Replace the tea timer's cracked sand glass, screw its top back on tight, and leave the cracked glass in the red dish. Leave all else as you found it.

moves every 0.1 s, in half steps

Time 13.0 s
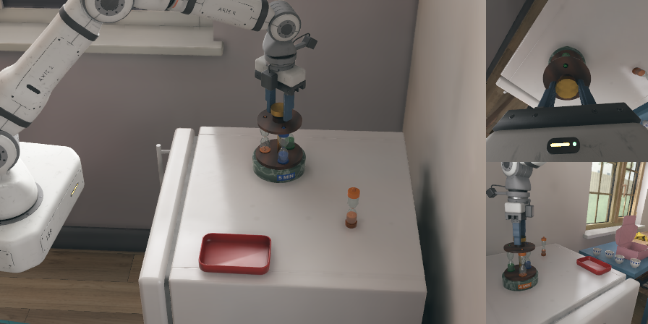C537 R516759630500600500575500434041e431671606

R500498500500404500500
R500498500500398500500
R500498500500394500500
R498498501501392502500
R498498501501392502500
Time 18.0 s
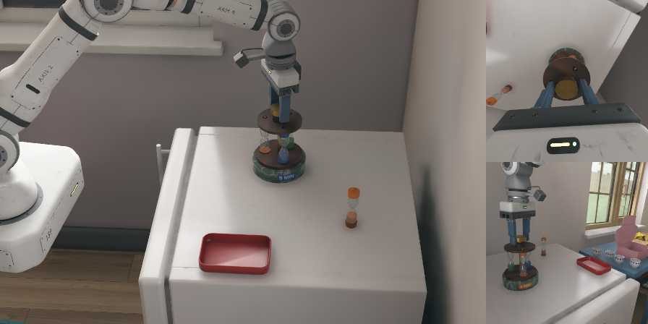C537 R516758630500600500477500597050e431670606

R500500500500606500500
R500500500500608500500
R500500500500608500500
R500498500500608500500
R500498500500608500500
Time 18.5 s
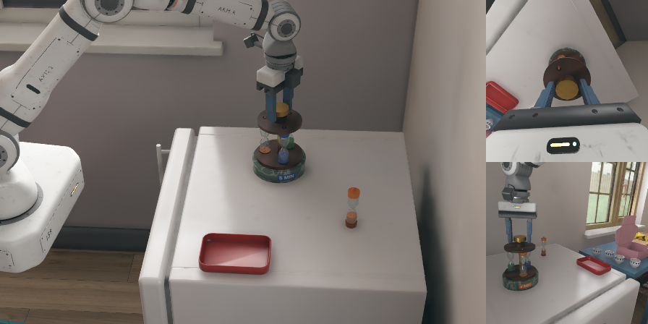C537 R516758630500600500570500571050e431671606

R500500500500606500500
R498500501500606500500
R498500501500608500500
R500500500500608500500
R500500500500606500500
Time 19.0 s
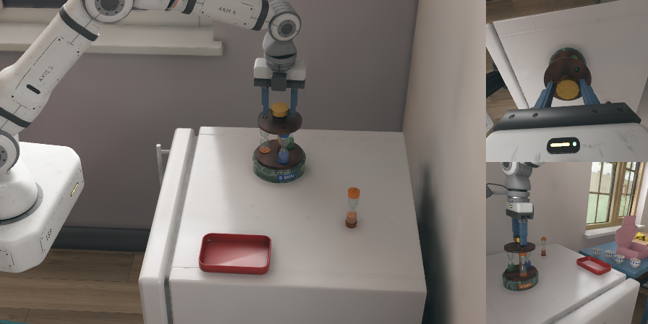C537 R516758630500600500598500479050e431671606

R500498500499600498500
R500498500499588498500
R500500500500564500500
R500500500500542500500
R500500500500520500500
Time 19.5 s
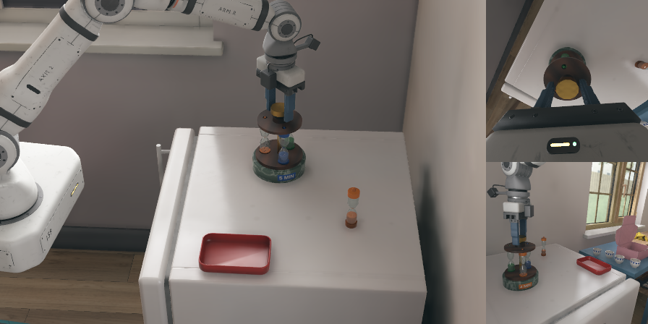C537 R516759630500600500560500420050e431671606

hold
R500500500500500500500
R500500500500500500480
hold
hold
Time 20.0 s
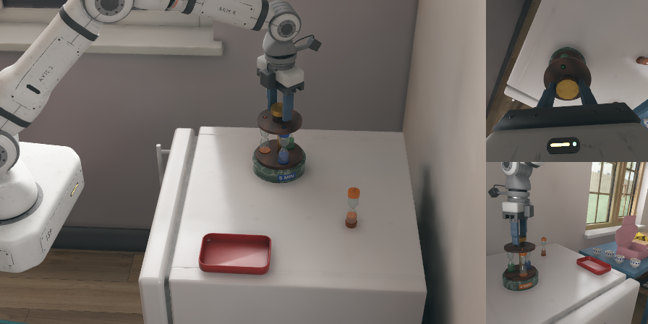C537 R516758630500600500558500419041e431671606

hold
hold
hold
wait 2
R498500501500488500500
R498500501500470500500
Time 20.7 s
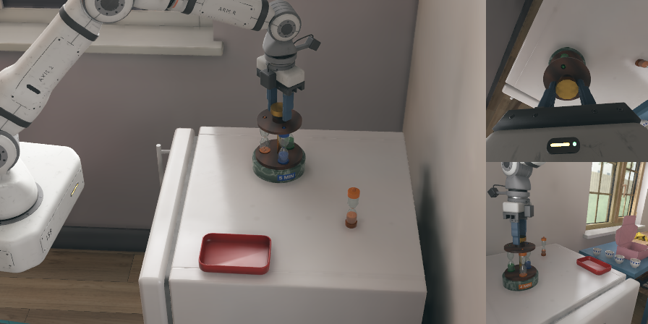C537 R516758630500600500563500423041e431671606

R500500500500444500500
R500500500500420500500
R498500501500404500500
R498500501500396500500
R498500501500394500500
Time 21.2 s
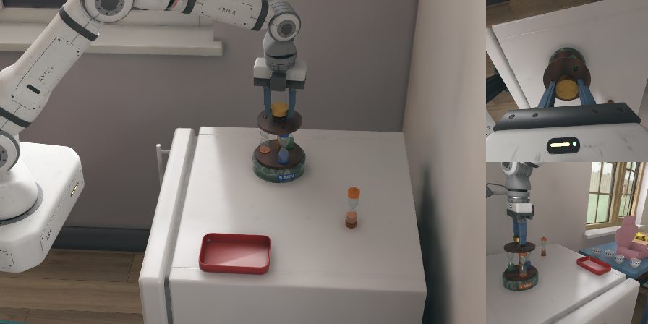C537 R516758630500600500600500494041e431670606

R498500501500394500500
R498500501500392500500
R498500501500392500500
R498500501500392500500
R498500501500392500500
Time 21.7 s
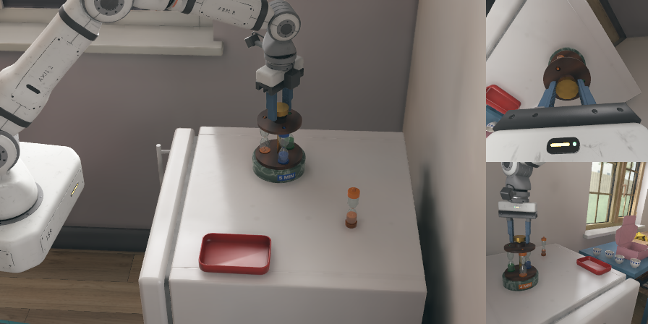C537 R516758630500600500558500581041e431670606

R498500501500394500500
R498500501500394500500
R498500499500392500500
R498500499500392500500
R498500499500392500500
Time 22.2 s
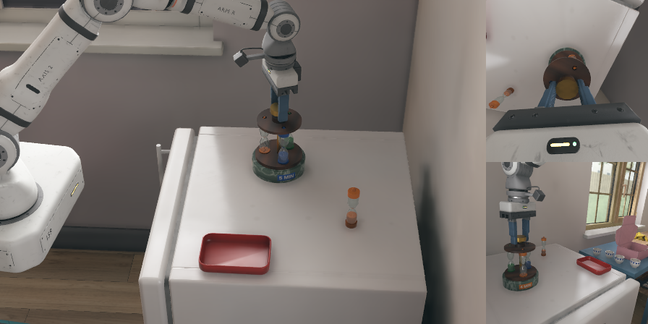C537 R515758630500600500472500596041e430670606

R499500498500392500500
R500500500500394500500
R500500500500394500500
R500500500500392500500
R502500499500392500500
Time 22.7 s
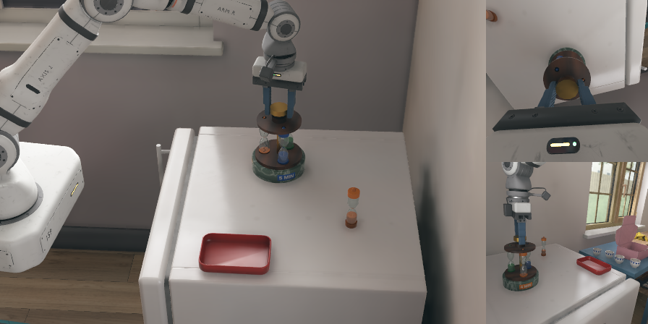C537 R515758630500600500402500517041e430670606

R502500499500392500500
R502500499500392500500
R502500499500392500500
R502500499500394500500
R502500499500394500500
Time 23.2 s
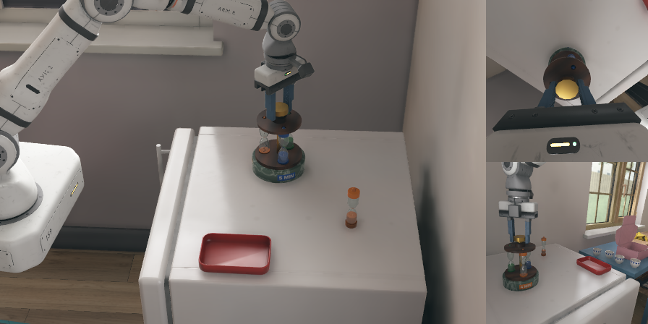C537 R515758630500600500433500426041e431670606

R502498499500394500500
R502496499500398500500
R502496501500410500500
R502496501500434500500
R500496500500458500500
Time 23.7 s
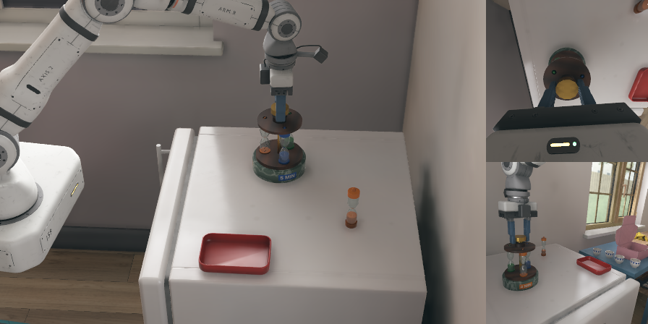C537 R516758630500600500505500400041e431671606

R500496500500480500500
hold
hold
R498498501
R498500501500500500510
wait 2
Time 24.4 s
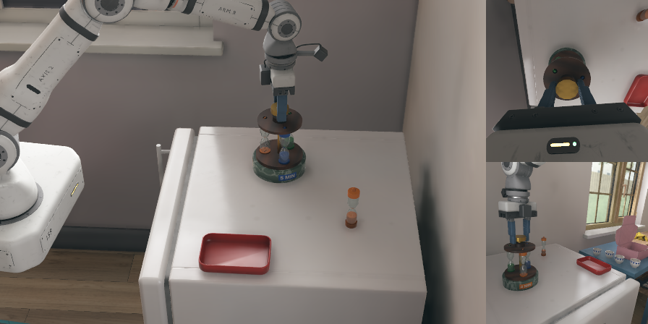C537 R516758630500600500510500401045e431671606

R500500500
R500500500500502500500
R500500500500514500500
R500500500500530500500
R500500500500554500500
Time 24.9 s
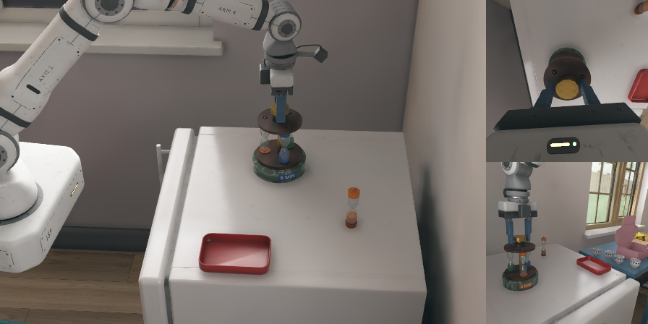C537 R516758630500600500499500400051e431671606

R500500500500578500500
R498500501500594500500
R498500501500604500500
R500498500498606501500
R500498500498606501500
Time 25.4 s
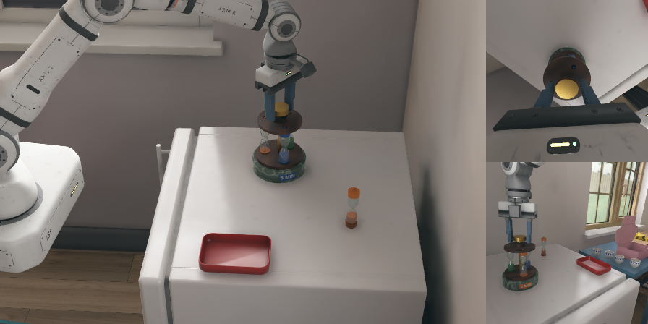C537 R516758630500600500423500437051e431671606

R500500500500608500500
R499500498500608500500
R499500498500608500500
R500500500500608500500
R498498501500606500500
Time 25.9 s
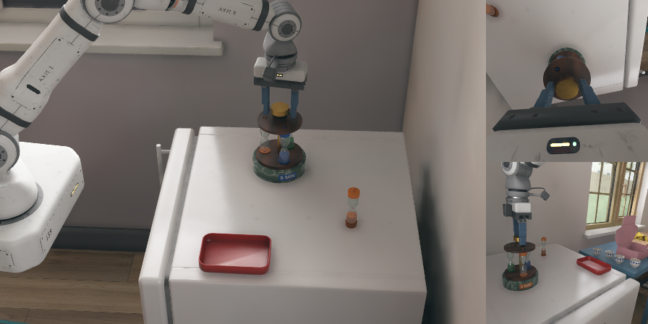C537 R516758630500600500405500532051e431671606

R500498500500606500500
R500500500500608500500
R500500500500608500500
R498500501498606501500
R498500501498606501500
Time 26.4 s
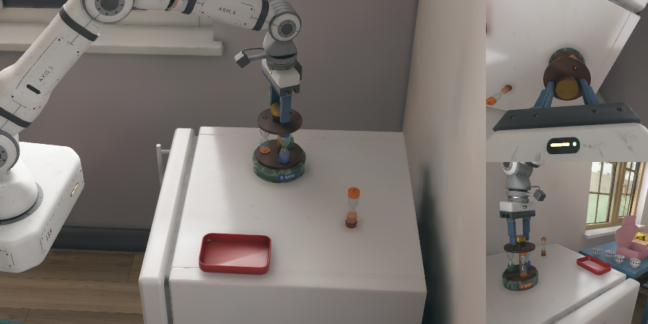C537 R516758630500600500476500597051e431671606

R500500500500608500500
R500500500499608498500
R500498500499608498500
R500498500500608500500
R500500500500606500500
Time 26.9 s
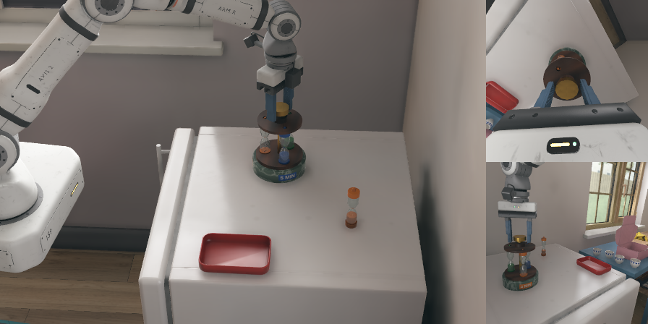C537 R516758630500600500563500578051e431671606

R500500500500606500500
R498500501500608500500
R499500498500608500500
R500500500499608498500
R500498500499606498500
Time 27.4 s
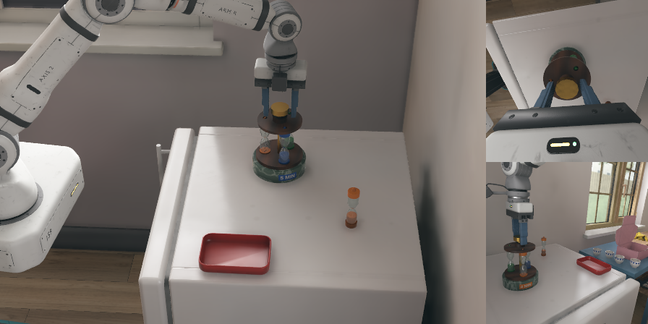C537 R516758630500600500598500478051e431671606

R498498501500598500500
R500500500500588500500
R500500500500566500500
R498500501500542500500
R498498501500520500500
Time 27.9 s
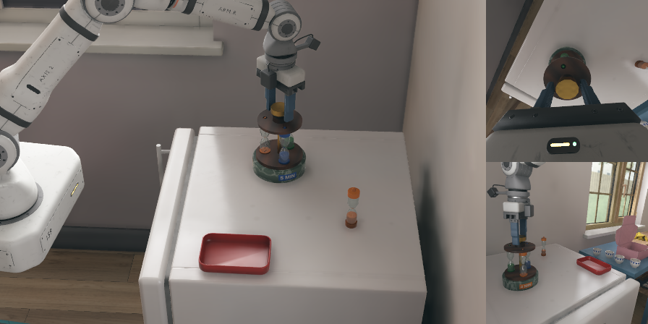C537 R516758630500600500560500420051e431671606

R500500500
hold
R500500500500500500479
hold
hold
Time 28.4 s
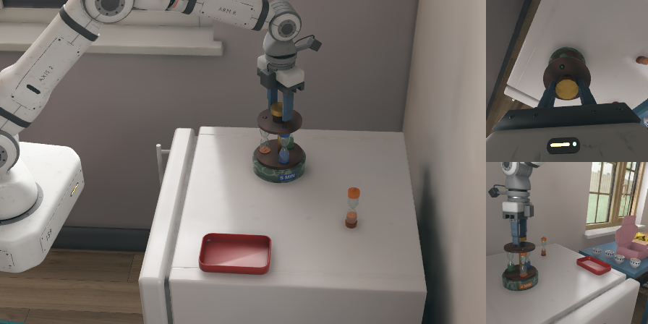C537 R516758630500600500558500419041e431671606

hold
R500500500500496500500
R500500500500486500500
R500498500500472500500
R500498500500446500500
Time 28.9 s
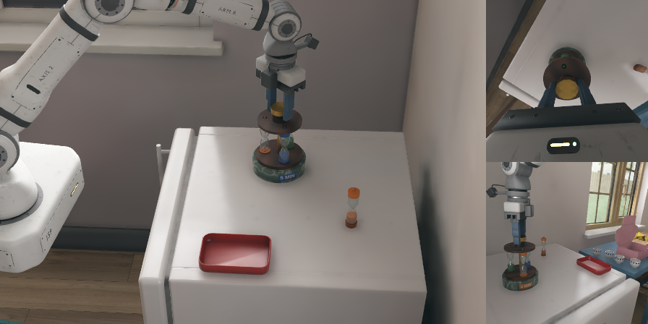C537 R516758630500600500570500429041e431671606

R500498500500422500500
R500498500500404500500
R500498500500396500500
R500498500500394500500
R498498501500392500500
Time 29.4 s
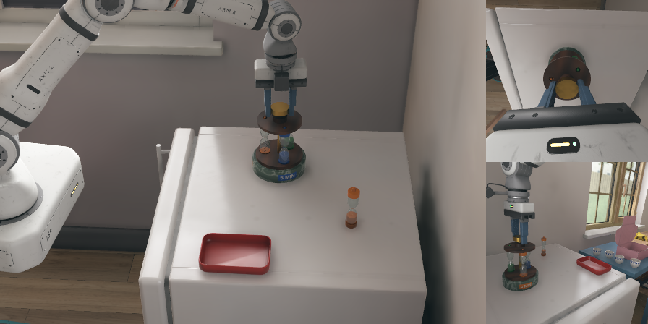C537 R516758630500600500599500513041e431671606

R498498501500392500500
R498498501501392502500
R498498501501392502500
R498498501501394502500
R498498501501394502500
